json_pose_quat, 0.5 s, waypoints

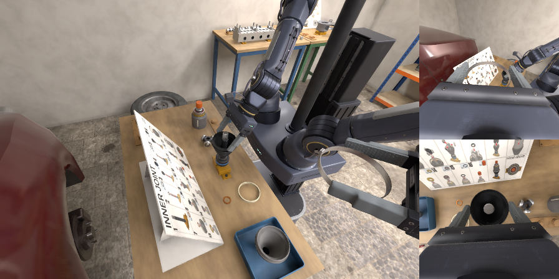R 368 93 171, 50 4 -86, 9 -100 0, 88. L 327 435 438, 59 -79 -17, -80 -60 0, 92. Base. Camera 574 539 656, -22 -67 -71, -96 28 4
{"right": {"position": [0.368, 0.093, 0.171], "rotation": [0.011, -0.965, -0.042, -0.260], "gripper": 0.088}, "left": {"position": [0.327, 0.435, 0.438], "rotation": [0.287, 0.685, -0.343, 0.574], "gripper": 0.092}, "base": [0.000, 0.000, 0.000]}

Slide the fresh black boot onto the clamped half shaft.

{"right": {"position": [0.368, 0.093, 0.161], "rotation": [0.010, -0.965, -0.042, -0.259], "gripper": 0.108}, "left": {"gripper": 0.080}}
